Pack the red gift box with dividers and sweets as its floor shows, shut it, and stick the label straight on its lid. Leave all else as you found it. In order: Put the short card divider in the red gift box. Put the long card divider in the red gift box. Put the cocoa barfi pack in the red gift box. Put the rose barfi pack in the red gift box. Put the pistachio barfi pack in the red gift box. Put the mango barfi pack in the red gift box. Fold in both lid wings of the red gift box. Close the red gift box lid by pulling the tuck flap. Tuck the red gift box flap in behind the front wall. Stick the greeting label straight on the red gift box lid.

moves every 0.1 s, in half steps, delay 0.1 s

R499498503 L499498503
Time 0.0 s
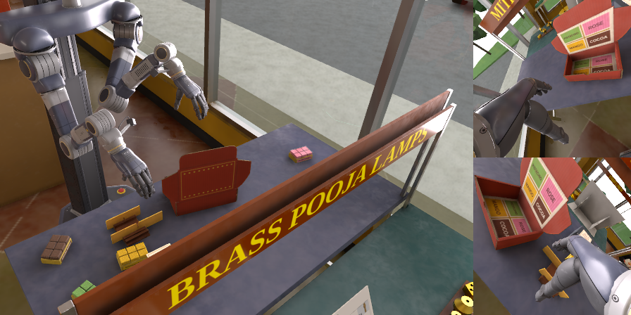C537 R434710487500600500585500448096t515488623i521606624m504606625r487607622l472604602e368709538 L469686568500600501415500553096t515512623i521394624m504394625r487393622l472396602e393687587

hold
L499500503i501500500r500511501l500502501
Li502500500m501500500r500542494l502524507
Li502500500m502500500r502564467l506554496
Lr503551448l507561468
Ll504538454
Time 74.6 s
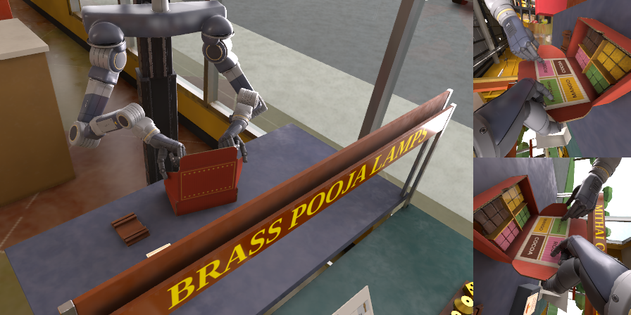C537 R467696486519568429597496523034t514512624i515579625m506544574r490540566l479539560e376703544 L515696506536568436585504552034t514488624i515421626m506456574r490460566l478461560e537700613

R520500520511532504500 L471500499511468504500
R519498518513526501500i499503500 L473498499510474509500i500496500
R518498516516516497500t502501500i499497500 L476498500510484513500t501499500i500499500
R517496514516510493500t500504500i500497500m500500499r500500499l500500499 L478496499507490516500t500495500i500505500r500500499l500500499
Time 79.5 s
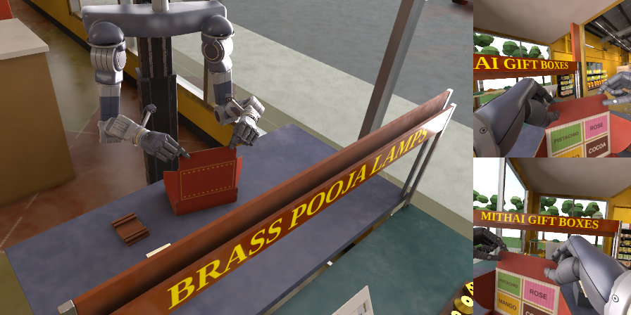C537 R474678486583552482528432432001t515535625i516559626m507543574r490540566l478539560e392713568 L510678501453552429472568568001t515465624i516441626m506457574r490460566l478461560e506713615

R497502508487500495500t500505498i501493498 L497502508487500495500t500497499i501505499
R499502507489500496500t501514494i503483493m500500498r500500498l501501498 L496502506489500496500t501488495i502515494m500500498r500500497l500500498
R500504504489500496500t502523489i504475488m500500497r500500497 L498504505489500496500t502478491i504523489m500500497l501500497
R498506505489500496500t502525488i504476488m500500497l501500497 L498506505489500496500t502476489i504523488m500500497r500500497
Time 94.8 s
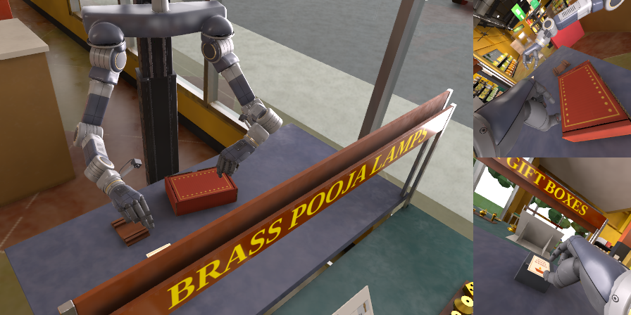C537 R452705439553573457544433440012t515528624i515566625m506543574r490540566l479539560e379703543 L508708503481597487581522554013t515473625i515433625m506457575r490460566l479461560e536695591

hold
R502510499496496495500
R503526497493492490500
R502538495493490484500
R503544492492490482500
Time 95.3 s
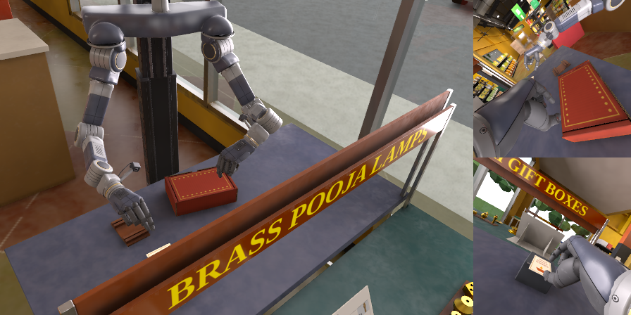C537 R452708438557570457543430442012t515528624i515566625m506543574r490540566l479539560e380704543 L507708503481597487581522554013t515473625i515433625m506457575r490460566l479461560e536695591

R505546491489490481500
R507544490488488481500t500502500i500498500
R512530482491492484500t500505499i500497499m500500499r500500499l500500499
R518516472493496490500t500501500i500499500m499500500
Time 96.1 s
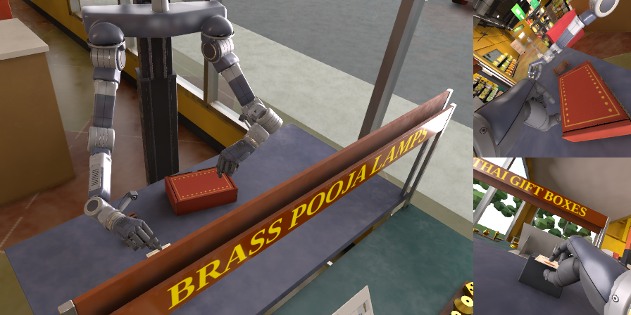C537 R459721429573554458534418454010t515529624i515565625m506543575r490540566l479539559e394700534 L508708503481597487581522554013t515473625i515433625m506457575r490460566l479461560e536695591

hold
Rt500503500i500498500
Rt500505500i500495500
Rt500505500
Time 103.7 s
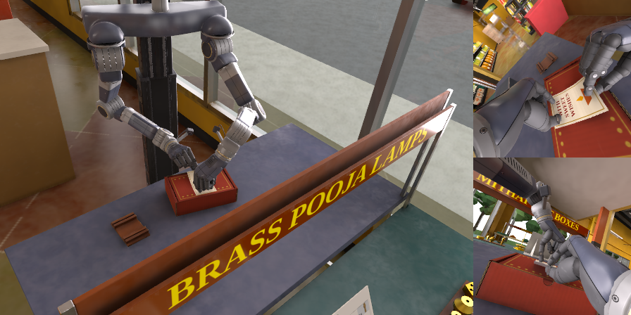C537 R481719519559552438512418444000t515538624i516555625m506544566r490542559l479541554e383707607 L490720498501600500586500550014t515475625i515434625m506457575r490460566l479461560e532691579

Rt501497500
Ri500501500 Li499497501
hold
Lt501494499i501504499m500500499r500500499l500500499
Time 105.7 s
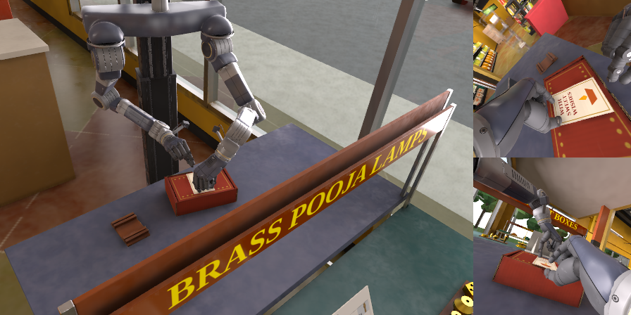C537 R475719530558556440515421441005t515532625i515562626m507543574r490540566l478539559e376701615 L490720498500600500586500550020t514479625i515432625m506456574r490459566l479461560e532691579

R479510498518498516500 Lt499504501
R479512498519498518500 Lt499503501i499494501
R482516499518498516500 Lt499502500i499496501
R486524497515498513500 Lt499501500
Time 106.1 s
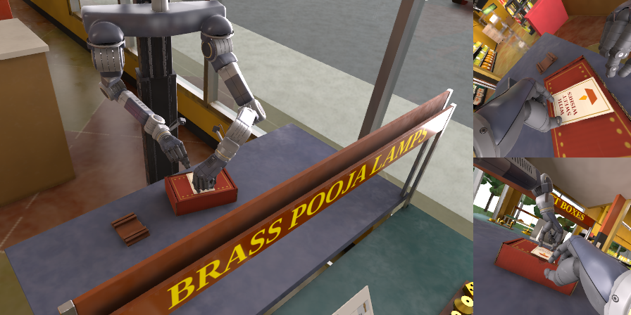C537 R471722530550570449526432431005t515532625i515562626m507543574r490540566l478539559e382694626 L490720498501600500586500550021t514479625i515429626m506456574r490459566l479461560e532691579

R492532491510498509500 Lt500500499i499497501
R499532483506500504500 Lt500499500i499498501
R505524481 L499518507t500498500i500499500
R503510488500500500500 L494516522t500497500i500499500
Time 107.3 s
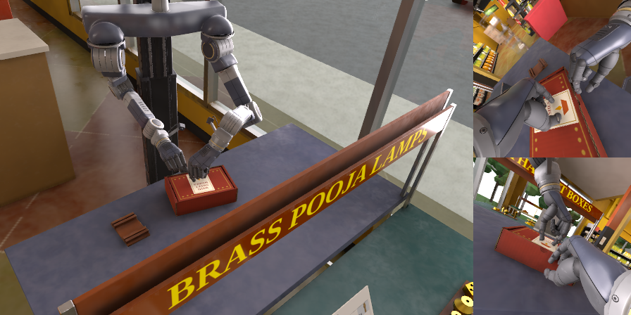C537 R470730527547576455530438427004t515532625i516560625m507543575r490540566l478539559e390694629 L484721514500600499586501551013t516472624i515432625m506457574r490459566l479461560e530699590

L487512536
Ri499503501 L492510521t500502501
hold
Lt499502501
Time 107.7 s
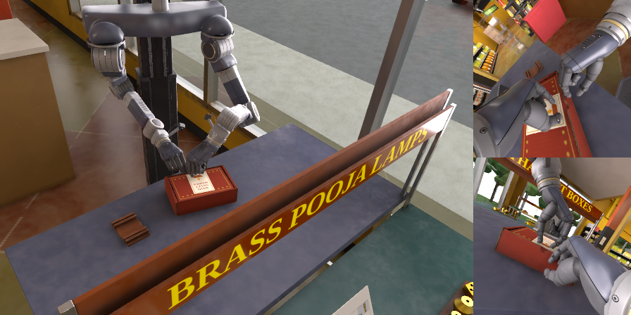C537 R470730527547576455530438427005t515532625i515561625m507543574r490540566l478539559e390694629 L482721519500600499586500551012t517473624i515434625m506457574r490459566l479461560e528702595

hold
R496500506i499504501 L500502504i500499501
R489500520 L502482505
R486498528i500501500 L503470503t499502500
R491498519i500498499 L503476501t499500500
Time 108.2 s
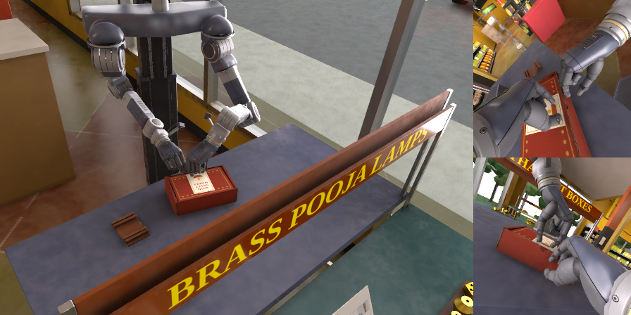C537 R469730529547576455530438427006t515532625i515564626m507543575r490540566l478539559e388693629 L482720520501600501586499550014t516474625i515433626m506457574r490459566l479461560e529701594

Li500500499
R494496501501500502500t500495500i500503500 L505492502t500502499i500497499
R470480500502498505500t501487500i500512500 L531468506t500511500i500488500
R448464501506496508500i500512500 L557444510t500519500i499480500
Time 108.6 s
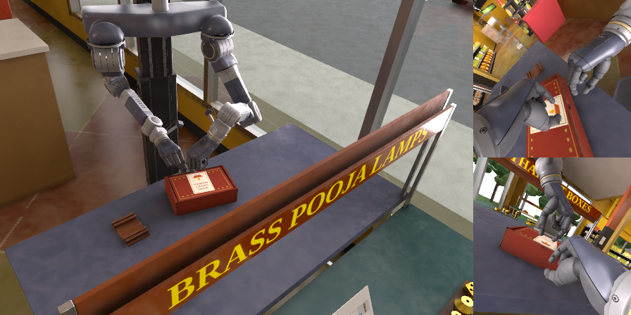C537 R467729531546576455530439427006t515532625i515562625m507544575r490540566l478539559e386691631 L483717520501600501586499550015t515475625i515433625m506457574r490459566l479461560e530700593

R439454496507496510500t500492500e523458538 L568436512t500518500i499482500
R439454490507496510500e527470527 L568440512
R452464490506498508500e519484514 L556452508
R466476493503498507500t500499500e507494506 L537468505
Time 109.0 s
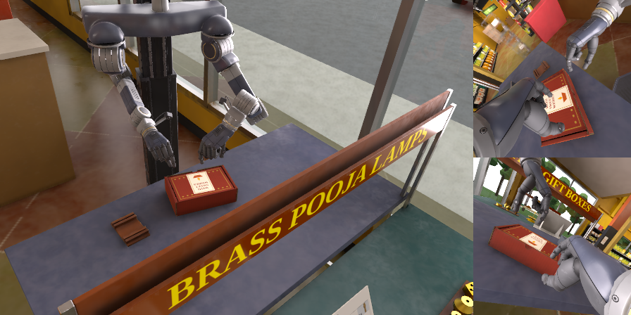C537 R455720530542581460536444425024t515520625i515574625m507543575r490540566l478539559e390683638 L497704522501600500586499551044t515494625i514412625m506456574r490459566l479461560e537695592

R481488497e500498500 L519484505t500501500
R494496501e499500498 L503494503
Re502502499
hold
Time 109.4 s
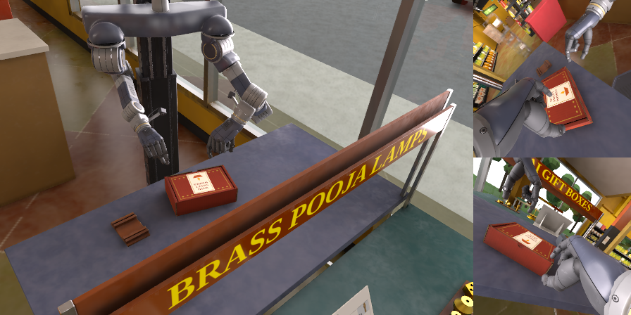C537 R451717529539583461539447425024t515519625i515574625m507543575r490540566l478539559e390682639 L502699523501600500586499551047t515496624i514411625m506456574r490459566l479461560e540693592

hold
hold
hold
hold
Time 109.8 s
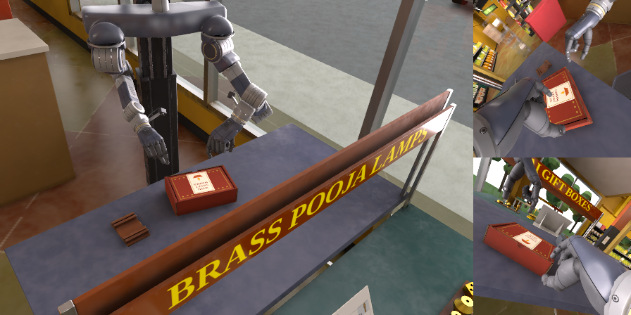C537 R451717529539583461539447425024t515519625i515574625m507543575r490540566l478539559e390683639 L502699522501600500586499550047t515496624i514411625m506456574r490459566l479461560e540693592

hold
hold
hold
hold
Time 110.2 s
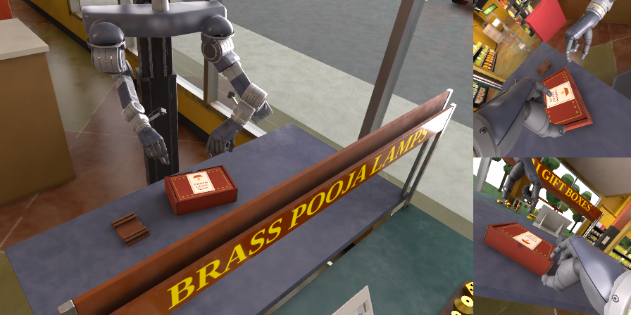C537 R451717529539583461539447425024t515519625i515574625m507543575r490540566l478539559e390683639 L502699522501600500586499550047t515496624i514411625m506456574r490459566l479461560e540693592

done
